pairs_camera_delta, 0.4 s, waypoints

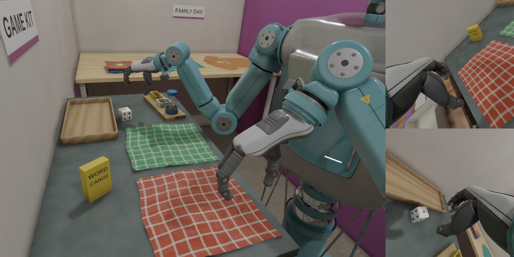R -214 -157 904, -35 66 66, -89 -45 -1, 62, tips 15 8 125, 21 85 126, 4 85 125. L 94 95 407, -6 89 45, 94 -10 34, 70, tips 15 -5 125, 21 -89 126, 4 -89 125. Base. Camera 425, 7 -88 -46

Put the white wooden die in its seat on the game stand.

R: position x=-27 y=+16 z=+1 rotation rx=-13.2 ry=+21.2 rz=+4.4 grip=-1 thumb thumb_x=+0 thumb_y=+1 thumb_z=+0 index index_x=+0 index_y=+0 index_z=+0 middle middle_x=+0 middle_y=+0 middle_z=+0 | L: position x=+0 y=+0 z=+0 grip=+1 thumb thumb_x=+0 thumb_y=+0 thumb_z=+0 index index_x=+0 index_y=+0 index_z=+0 middle middle_x=+0 middle_y=+0 middle_z=+0
